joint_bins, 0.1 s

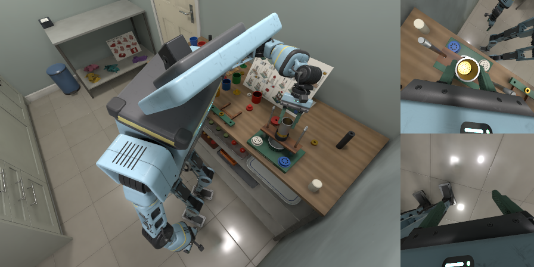R joints 19 23 -73 40 25 -20 51, 118 -300 393, 0 0 -100, -2 -100 0, 110. L joints 107 63 -86 112 -66 75 -52, 424 221 1055, -7 -49 -87, -99 15 0, 47. Torso joints 476. Base. Camera 324 -392 1716, -29 53 -80, 92 38 -8

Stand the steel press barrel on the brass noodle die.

128 128 128 128 128 128 128 255 126 128 127 128 126 126 127 102 128 128 128 128
